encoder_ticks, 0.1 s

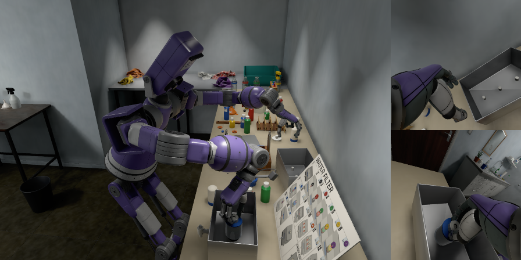R joints 130 35 -119 87 96 -107 168, 498 -270 147, 0 -1 -100, -52 -85 0, 22, tips 15 28 124, 24 64 125, 6 65 125, -10 43 56. L joints 93 56 -56 96 49 -83 53, 599 327 192, 0 0 -100, -93 -36 0, 64, tips 15 -7 124, 24 -86 125, 6 -86 125, -10 -40 66. Torso joints 431. Base. Camera 689 -962 818, -38 82 -43, 92 40 -4
3532,2447,697,3037,3138,827,3961,22,15,28,124,24,64,125,6,65,125,-10,43,56,3108,2686,1410,3138,2605,1098,2652,64,15,-7,124,24,-86,125,6,-86,125,-10,-40,66,431,0,0,2048

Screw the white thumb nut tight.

3535,2452,696,3047,3134,828,3958,7,15,39,120,23,59,123,6,59,123,-10,43,56,3108,2687,1410,3139,2605,1098,2652,64,15,-7,124,24,-86,125,6,-86,125,-10,-40,66,431,0,0,2048
